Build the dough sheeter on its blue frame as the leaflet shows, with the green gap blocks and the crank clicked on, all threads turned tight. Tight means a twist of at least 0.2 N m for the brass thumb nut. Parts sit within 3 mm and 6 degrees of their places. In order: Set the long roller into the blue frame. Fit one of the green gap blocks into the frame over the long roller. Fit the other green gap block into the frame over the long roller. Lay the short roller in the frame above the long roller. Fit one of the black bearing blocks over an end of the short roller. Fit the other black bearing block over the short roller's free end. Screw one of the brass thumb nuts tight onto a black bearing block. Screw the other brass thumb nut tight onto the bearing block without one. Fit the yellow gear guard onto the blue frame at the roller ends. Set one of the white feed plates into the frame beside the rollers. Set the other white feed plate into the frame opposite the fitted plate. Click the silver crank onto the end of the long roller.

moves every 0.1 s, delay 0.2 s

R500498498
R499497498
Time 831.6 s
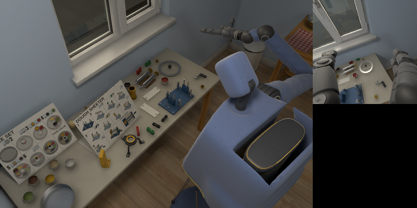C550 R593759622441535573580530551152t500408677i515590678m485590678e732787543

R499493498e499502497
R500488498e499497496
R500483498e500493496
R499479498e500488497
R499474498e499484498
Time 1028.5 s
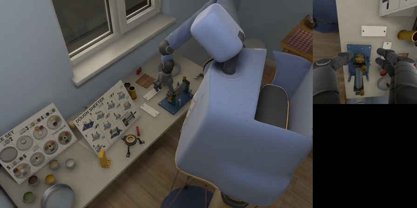C550 R512835555491599507421489561066t500455676i515543678m485543678e591701612

R476499470504482502500e461507501
R476499470504482502500e459507499
R476499469504482502500e459509497
R478499470504482501500e461509497
R478498470504482501500e460509494
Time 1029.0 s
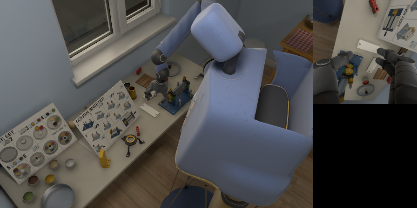C550 R499836539485598511406482529066t500455677i515543678m485543678e565706611

R477499469504482501500e460508494
R477499469503482501500e462506492
R477499469503482501500
R477499470503481501500
R476499470503481501500
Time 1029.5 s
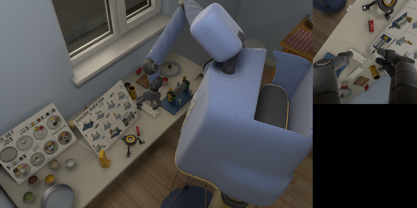C550 R486836523479597511402479494066t500455677i515543678m485543678e540711606

R477499470503482501500e468506488
R477499469503482501500e467504487
R476499469503482502500e469504485
R476499469503482502500
R477498470504482501500
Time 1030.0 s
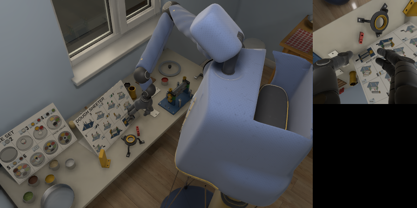C550 R474836509474596509410479462066t500455677i515543678m485543678e522714599

R477498470504482501500
R477499469504482501500
R477499469505481500500e468501480
R476499470505482500500e468499478
R476499470505482500500e470499477
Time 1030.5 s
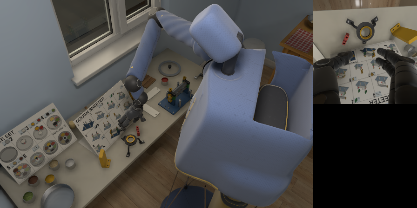C550 R459837491470595505432482429066t500455677i515543678m485543678e498716586

R477499470505482499500e472500478
R477498469504482499500e474499477
R477499469504482499500e474497476
R477499470505482498500
R476499470505482498500
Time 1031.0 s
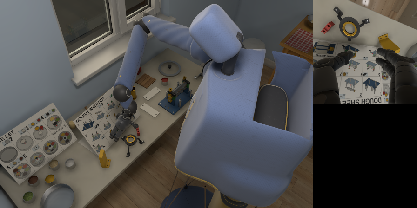C550 R445837475470595503460491409066t500455677i515543678m485543678e480715571

R476499470505483498500
R477499470505483498500
R477498470505482498500e477495472
R479504473504484499500e482499477
R483512478503487499500e487505480
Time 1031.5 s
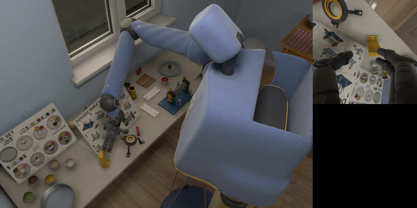C550 R432837459473596503493501400066t500455677i515543678m485543678e465713554

R489516485502491499500
R496516493
R501512499
R501506500
hold
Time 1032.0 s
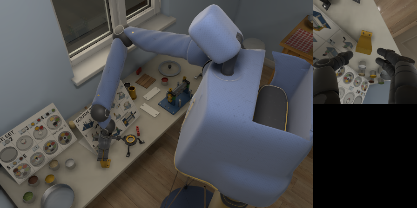C550 R425845451475597503511506401066t500455677i515543678m485543678e461717547

hold
hold
R500503501
R500508503
R500514503
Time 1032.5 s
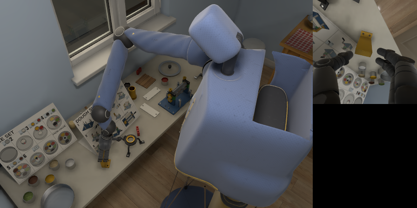C550 R425846451475597502511505401066t500455677i515543678m485543678e461718547

R500516502
R500513500
R500509499
hold
hold
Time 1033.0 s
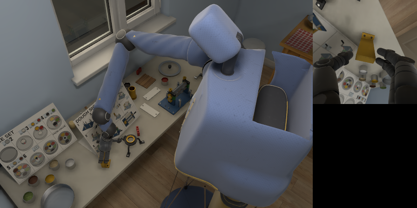C550 R424854453475597502511505401066t500455677i515543678m485543678e463723547

hold
Rt500508500i500491500m500492500
Rt500512500i500488500m500488500
Rt500503500i500498500m500498500
Rt500507499i500494499m500494499
Rt500516495i500489497m500487497
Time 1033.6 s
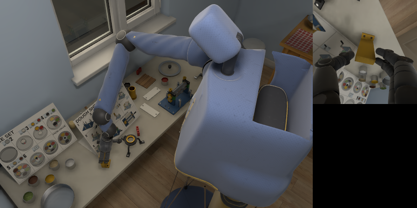C550 R425854453475597502511505401051t500463677i515535678m485537678e463723548

Rt500527492i500480495m500479495
Rt500525491i500483495m500477494
Rt500524492i500487496m500472493
Rt500521494i500494499
Rt500518495i500499501m500474494
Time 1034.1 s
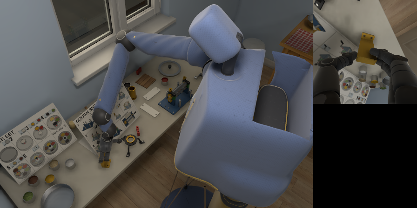C550 R425854453475597502511505401037t500470675i515518673m485540678e463723548

Rt500515496i500503502m500475495
R501496499t500510497i500506502m500479496
R501488498t500507498i500507502m500481496e498490502
R502477500500501500500t500506499i500507502m500483497
R505466504499504500500t500506499i500505501
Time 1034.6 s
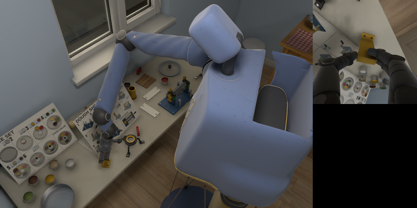C550 R425853453475597502511505401037t500470675i515518674m485541679e463722548

R512465512498508501500t500508498i500502500m500480496
R521473521497513502500t500510498m500481496e517487527
R525480527496516502500t500511497i500499500m500481496e523492531
R527484528496517502500t500512497m500481496e525494533
R527485527495517502500e527493531
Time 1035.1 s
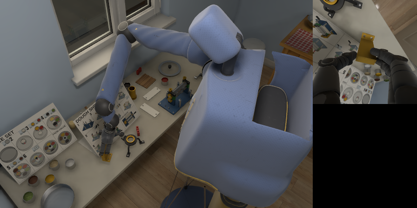C550 R431838460473596502495501400041t500467676i515523676m485538679e469713559

R527485527495517502500
R526486527495517501500t500511497m500484496
R526488527495517500500
R526489527496517500500t500510498i500501501m500484497
R526490528496517499500e533492529
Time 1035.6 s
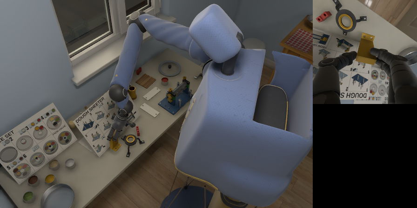C550 R446830476470595502464490407041t500467676i515523676m485539679e485710576

R526492527495517498500t500509498i500501500m500483497
R526493526495517497500m500485497
R526495526495517495500t500508498i500501500
R525496526495517494500m500486497e539493524
R524498526496517494500m500484497e537493522
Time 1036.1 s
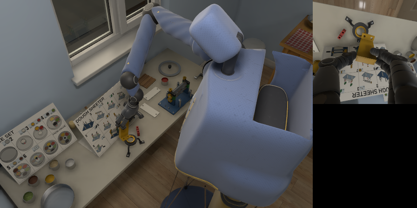C550 R460826491474596502435484425042t500467677i515524676m485539679e504707591

R524499526496516494500e539494520
R524499525497516494500e538494520
R524498526497516494500e539494517
R524499526498517493500e537495517
R525500526498517493500e536496513
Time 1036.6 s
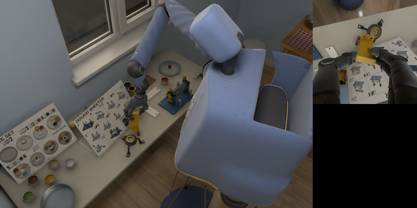C550 R473826505484599501415487448042t500467677i515524676m485538679e519704599

R524500525499517494500e535495513
R524501526500517494500e533495511
R525501526501517494500
R525502525502517495500
R525503525503517495500
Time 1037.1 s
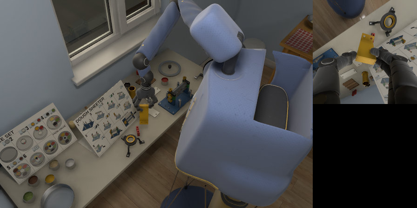C550 R486826520496600501402496479042t500467677i515524676m485538679e537701607

R524504526504517495500
R524505525505517496500e520499503
R525505525506516496500e518498503
R524505524506516497500e519498503
R524506525507517497500
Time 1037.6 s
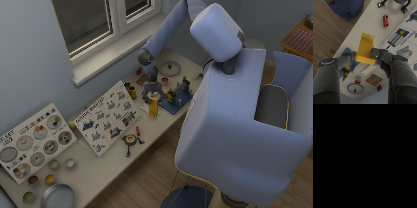C550 R501829537507599507401506515042t500467677i515524676m485538679e552700610

R525507525508517497500
R524506524508516498500
R523508523507513498500
R523512523505510498500
R521515521503506499500
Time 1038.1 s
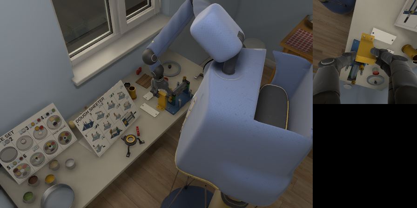C550 R513833550514598516410506543042t500467677i515524676m485538679e560701611

R518518518
R513517512e518502501
R506515505
R501510500
R500504498
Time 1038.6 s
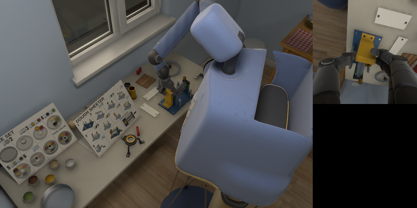C550 R524842561518597519415506552042t500467677i515524676m485538679e570703612

R500500498
hold
hold
hold
R501499501501500501500
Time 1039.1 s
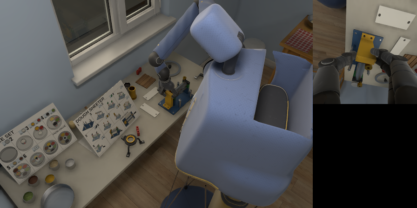C550 R524845561518597519415506552042t500467677i515524676m485538679e570705612

R503499503501499501500
R505499504501498501500
R505500503
R503502501500499501500
R501503500t500509498m500483496
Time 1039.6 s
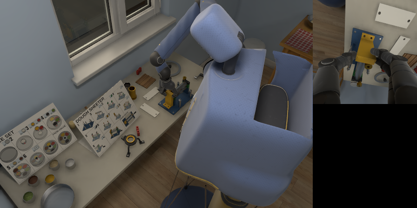C550 R525846563516597520414504551042t500467677i515524676m485538679e573704612

R500504499
R500504498
hold
hold
hold
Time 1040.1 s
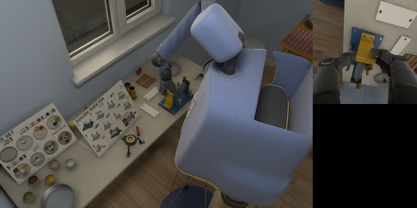C550 R526848564516597520413503550042t500466677i515524676m485538679e574705612

R500501498
R500504498501500500500
R500506498
R500505498
R501502499m500485496
